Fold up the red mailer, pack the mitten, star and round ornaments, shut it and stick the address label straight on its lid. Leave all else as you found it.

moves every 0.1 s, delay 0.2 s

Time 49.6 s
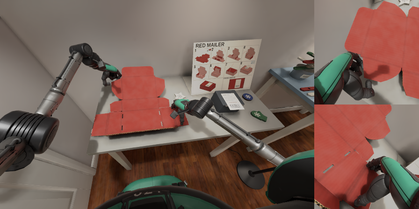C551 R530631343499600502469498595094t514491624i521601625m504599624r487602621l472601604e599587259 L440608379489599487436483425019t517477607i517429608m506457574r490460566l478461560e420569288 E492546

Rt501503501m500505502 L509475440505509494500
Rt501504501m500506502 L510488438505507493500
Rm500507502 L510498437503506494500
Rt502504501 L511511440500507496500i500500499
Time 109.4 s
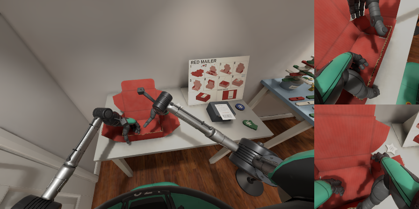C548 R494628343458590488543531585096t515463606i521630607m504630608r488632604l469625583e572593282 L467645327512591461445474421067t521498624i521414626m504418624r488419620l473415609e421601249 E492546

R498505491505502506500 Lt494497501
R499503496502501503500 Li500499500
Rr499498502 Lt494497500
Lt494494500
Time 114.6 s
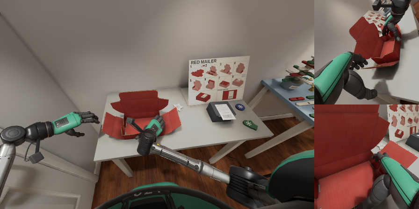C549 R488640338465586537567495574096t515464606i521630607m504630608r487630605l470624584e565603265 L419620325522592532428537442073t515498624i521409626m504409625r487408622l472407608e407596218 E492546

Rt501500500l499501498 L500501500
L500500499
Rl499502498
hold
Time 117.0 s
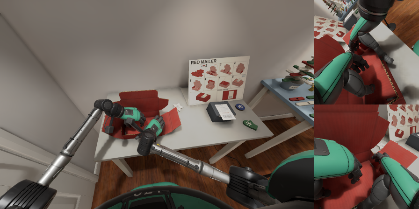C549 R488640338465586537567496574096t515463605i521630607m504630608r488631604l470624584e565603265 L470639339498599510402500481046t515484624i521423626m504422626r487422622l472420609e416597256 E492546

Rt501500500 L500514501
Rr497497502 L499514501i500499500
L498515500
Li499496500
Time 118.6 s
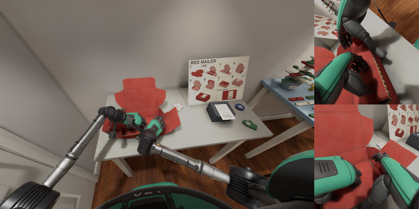C548 R488641338465586537567495574096t515463606i521630607m504630608r487630605l469625583e564603266 L471647340499599511402501482045t515484625i521425625m504422626r487422622l472420609e418598256 E492546

R492507507489485503500
R494509505488488506500 Li499490501
R496508503489492507500 Li499489501
R497508502490494506500
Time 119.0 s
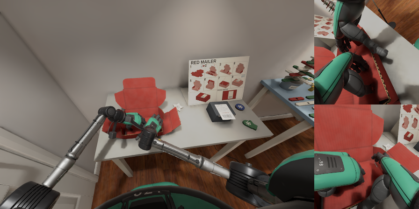C548 R486642339463590524554500584096t515464606i521630607m504630608r487630605l469626583e566602269 L471647340499599511402501482045t515484625i521424625m504422626r487422622l472420609e418598256 E492546

R497509501491496505500l500498502e505498505
R498511500492497505500 Lt502500500i499488501
R498512500493497505500l501497504
R498512500493498505500l500499502 Li499488500
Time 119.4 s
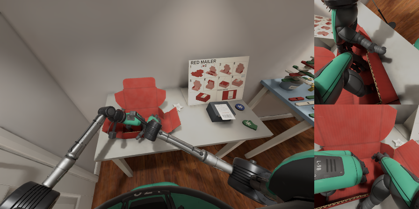C548 R484643339455589508545515588096t515464606i521630607m504630608r487630605l469627580e568600271 L471647340499599511402501482045t515484624i521424625m504422626r487422622l472420609e418598256 E492546

Rl500499502 Li499487500
R499504501498500503500l500498503
hold
Li500488501
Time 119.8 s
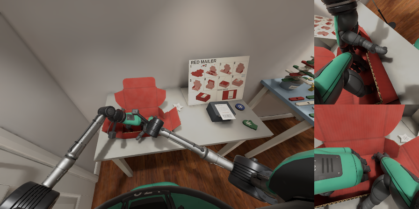C548 R483645338451587500542523588096t515463606i521630607m504630608r488631604l469626583e569600272 L470647340499599511402501482045t515483624i521423625m504422626r487422622l472420609e418598256 E492546

Lt502501501
Rr498498502 L499512500t502506500i500484500m500496499r500496500l500496500
R500505502 L499502500t502513500i500477499m500490500r500490500l500491500
R500506502l500501499 L499489500t502516500i500475498m500490500r500490500l501494500
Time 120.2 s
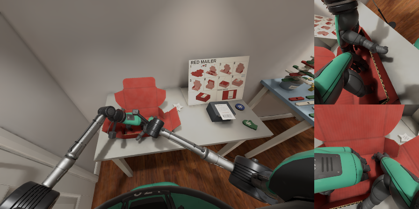C548 R483645338451587501542523588096t515463606i521630607m504630608r489632603l469623586e569600272 L470647340499599511402501482046t515483624i521422625m504422626r487422622l472420609e418598256 E492546

Rr498497502 L498470500t500510500i501480497l501498500
Rr497497503l500501498 L496456499499497500500t499502500i500505500l500498500
Rr496497503l500501498 L494457495494491498500t498498500i500513502l500499500
L494466491489483496500i500513502l500498500
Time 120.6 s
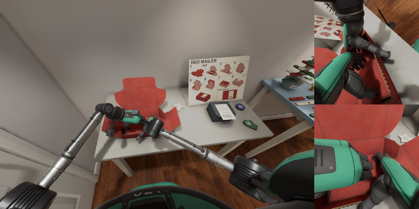C549 R483646338451587501542522588096t515463606i521630607m504630608r489631603l469624585e569600270 L470639339498599511402500481078t517497624i521397623m504412625r487412622l473412609e416597255 E492546

Rl500503496 L494480489485475494500t499498500e502504490
Rr495497503l499504495 L495492487482470493500
L496498487480468493500i500501500
Rr495496503l500502497 L495504487481469493500
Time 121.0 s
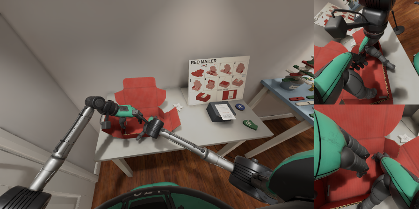C549 R483646338451587501542522588096t515463606i521630607m504630608r489632604l470624585e569600271 L467628334504600495411501455068t515495624i521411626m504412625r487411622l473411609e414597253 E492546

L496514489483473494500
Rl501500500 L497525491486480496500
Rr495496504 L498534496491489499500
Rr494496504 L500534500494497502500
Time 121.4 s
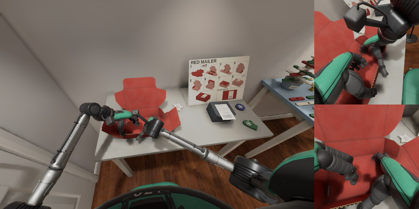C548 R483646338451587502541522588096t515463606i521630607m504630608r489632604l469626581e569600271 L466631328519595474436492424068t515495624i521412626m504412625r487411622l473411609e416600246 E492546

Rl501499501 L501521505493502505500
Rr494495504l501499501 L501506509491505507500
Rl501499501 L500499511490505507500
Rl501499502 L500501508491504506500
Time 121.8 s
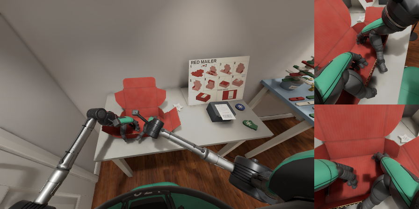C548 R483646338451587502541521588096t515464606i521630607m504630608r488632604l469626583e569600271 L466641328517592465439481423068t515494624i521412626m504412625r487411622l473411609e419601246 E492546

L500506505495502504500
L500512502
Rr494495503l500500499 L500515501
Rl500501499 L500515501
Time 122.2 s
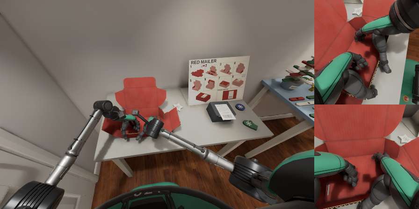C549 R483646338451587502541521588096t515464606i521630607m504630608r488632604l470624584e569600271 L466642330508589455438469428071t516497624i521412626m504412625r487411622l473411609e420598256 E492546

L499514499t497495501
Rr494494504l501499501 Lt497494501r498495501
Rl501500500
Lt497496501r498493501
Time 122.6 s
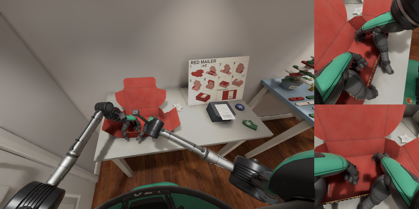C548 R483646339451587501541522589096t515464606i521630607m504630608r488632604l469625583e569600271 L466644331509590457438471427070t516498624i521412626m504414625r489416620l473411609e421599257 E492546

Rr494493504l500501499 Lt499495500i500502500m500501500r498500501l499504500
L498511498t500491500i500504500m500502500r498501501l499504500
R500499499 L498511498496500500500t500484500i500507500m500504500l500503499
R500489499r494494505 L497510497496500499500t500485500i500506500
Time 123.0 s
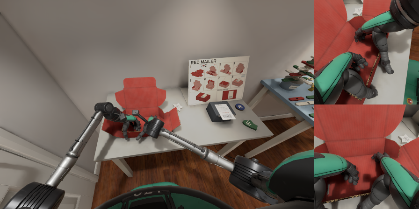C548 R483646339451587501541522589096t515464606i521630607m504630608r488631604l469625583e569600271 L466644331509590458438472427067t516496625i521413626m505414625r489417620l473415610e421599256 E492546

R501475500r495495504 L497510497495499499500t499492500i500501500m499501500
R503463503r501501500 L497510498495499499500t498497500i500497500m499499500
R506461508497500498500r504504497e501493515 L498510498495499499500t498501500i500496500m500498500
R509464514495500495500r504505497e497490522 L498510498495500499500t498501500i500496500
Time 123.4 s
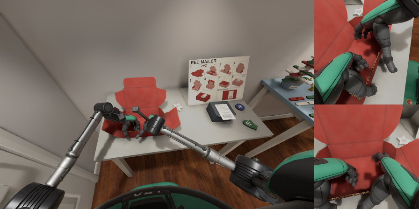C548 R483639338450587500541524588096t515463606i521630607m504630608r482625608l469625583e570600272 L466644331511590457438473427058t518491625i521418626m504417625r489417620l473416609e421599256 E492546

R511475522492500492500r503503498 L498510497495500499500t497501500m500498500
R513487529489499488500r502502499 L497510497495499499500t497500500i500498500
R514496533486499485500 L497510497495499499500t497500500
R514497533486499485500 L497510497495499499500i500499500
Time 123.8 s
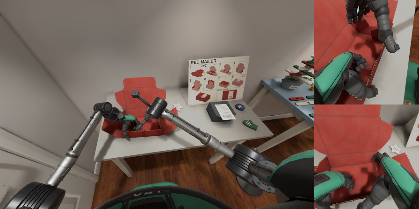C548 R488626344457590493543527586096t515463606i521630607m504630608r487630605l469625583e568596279 L466644331513589456437473427066t518495624i521413626m504415625r489418620l473416609e421599256 E492546

R510499524490499489500 L497510496495500499500i500499500m500499501
R505499512 Lt497499500
hold
hold
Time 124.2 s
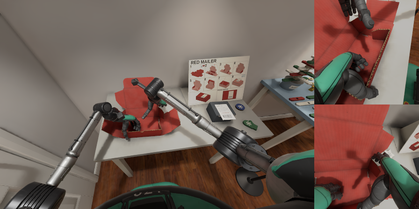C549 R494625353472593477547534581096t515463606i521630607m504630608r488631605l469625583e560589291 L466644331515588456438473427068t518497624i521412626m504415625r489419620l473416609e421599256 E492546

Lr499499502
hold
R499502500
R500505498
R501507496
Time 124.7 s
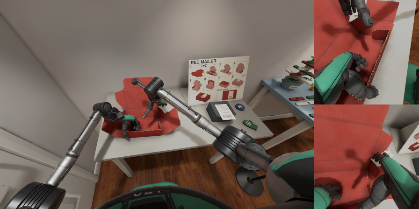C548 R494625354472593477547534581096t515463606i521630607m504630608r488631605l469625583e560589292 L466644332515588456438473427068t518497624i521412626m504415625r489419620l473416609e421599256 E492546

R502508495
R501508494501501501500 Li500499500
R499506491504502503500
R497504487506503505500
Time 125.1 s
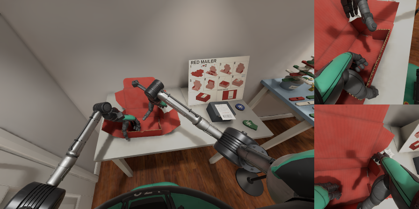C548 R494627352472593477547534581096t515463606i521630607m504630608r488631605l469625583e561590290 L466644332515588456438474426068t518497624i521412626m504415625r489419620l473416609e421599256 E492546

R496503485507504506500
R496504487506504505500m500499501
R497503492504502503500
Rm500498502
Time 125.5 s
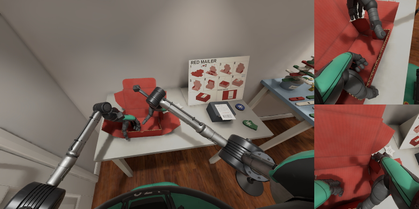C548 R493629348467593486549530582096t515463606i521630607m504632607r488631605l469625583e565594284 L466644332515588456438474426069t518497624i521411626m504415625r489419620l473416609e421599256 E492546

hold
Rm499497502
R499503499500501501500
R497505494503502504500
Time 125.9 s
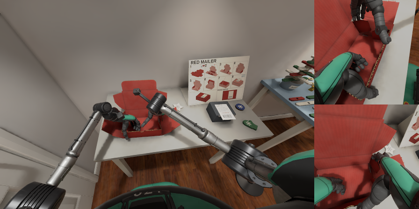C548 R493629346464593491549527583096t515463606i521630607m504632608r488631605l469625583e566595282 L466644332515588456438474426069t518497624i521411626m504415625r489419620l473416609e421599256 E492546

R496508490506504506500e511506486
R496510488508505508500
R496511489509505507500
R496513493511505503500m499497502
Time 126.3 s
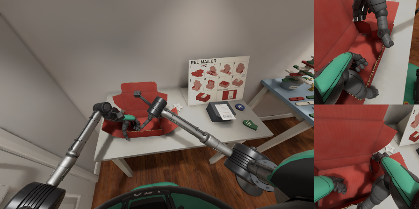C548 R492630344461592497551524583096t515463606i521630607m504631608r488631605l469625583e568596279 L466644332515588456438474426069t518497624i521411626m504415625r489419620l473416609e421599256 E492546

R494515498512506498500
R493515501512507495500
R493514502511506495500
R495512502508505496500
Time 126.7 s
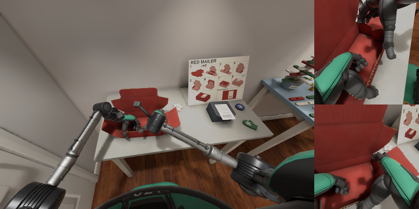C548 R491634342459590516557511582096t515463606i521630607m505630608r488631605l469625583e570599273 L466644332515588456438474426069t518497624i521411626m504415625r489419620l473416609e421599256 E492546

R497510502505503498500m498498503
R498507502502502500500
Rm498497503
hold
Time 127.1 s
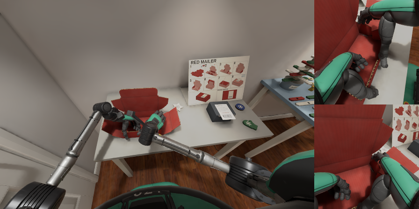C548 R489637342467589531563496578096t515463606i521630607m505631607r488631605l469625583e566601271 L466644332515588456438474426069t518497624i521411626m504415625r489419620l473416609e421599256 E492546

hold
R499506502498500501500m498496503
R499507501
R499508501499501501500m498495503
R499509501
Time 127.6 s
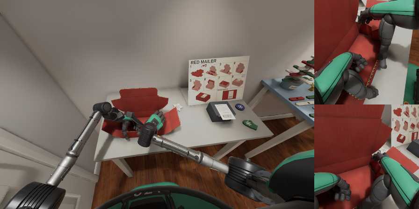C548 R489637343468589533564494577096t515463606i521630607m504632608r488631605l469625583e565601271 L466644332515588456438474426069t518497624i521411626m504415625r489418620l473416609e421599256 E492546

hold
Rm496494504
Rm496493504
Rm495493504
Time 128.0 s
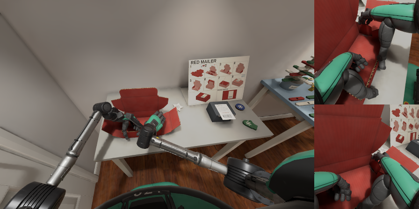C548 R489638343469588535565492576096t515463606i521630607m506632607r488631605l469625583e564601271 L466644332515588456438474426069t518497624i521411626m504415625r489418620l473416609e421599256 E492546

Rm495492505 Lt497499500
R499508501 L497509496m500497500r499498501l500498500
R500510500m495492505 L497506495t497500500i500498500m500495500r499495501l500496500
L494499493m500494500r499493501l500492499
Rm494491506 L491490492t498501500i500498500r499494501
Rm493490506 L489473493r499494501
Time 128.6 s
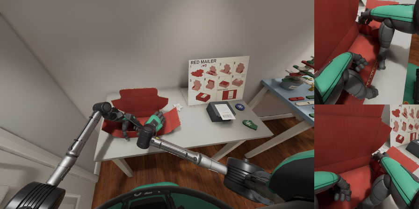C548 R489638343470588536565491576096t515463606i521630607m506632606r488631605l469625583e564601271 L466644331515588455438473427070t517497624i521411626m504413625r489417620l473414609e421599256 E492546

Rm493489507 L488457496
L479455498505502499500l500499500
Rm493488507 L468461499513504498500e481496485
L455474501522506497500e477498470
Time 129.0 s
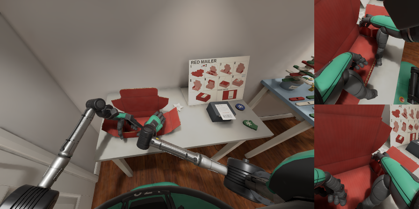C548 R489639342470588536565491576096t515463606i521630607m506633606r488631605l469625583e565601270 L462634328514587453438471427074t515498624i521409626m504409625r488408621l473407608e417598255 E492546

Rm492487507 L445485503530507496500e476498459
L440492503534508495500r500501500e479498454
Rm492487508 L439494504535509495500e487498457
Rm493486508 L439495505535509496500e495499465
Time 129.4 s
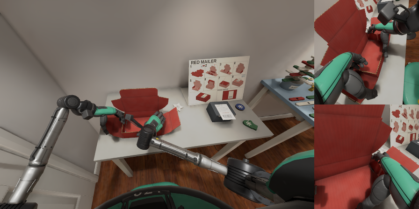C548 R489639342470588536565491576096t515463606i521630607m505632607r488631605l469625583e564601270 L445622329516596479432495427074t515498624i521409626m504409625r488408621l473406608e408597244 E492546

Rm493486508 L442496505533508496500
L462498503522504498500
Rm493486507 L484500502
hold
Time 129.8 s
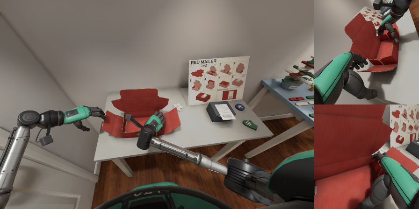C548 R489638343470588537564490576096t515463606i521630607m504631608r488631605l469625583e565601271 L422620332523594524424532443074t515498624i521409626m504409625r488409621l473407608e405596230 E492546

L500501502
L500502502500501500500t500496500i500502500m500503500r500503500l500502501
L499509503502503498500t500491500i500507500m500509500r500509500l500508502
L499516505504505496500t500487500i500511500m500512500r500512500l500511501
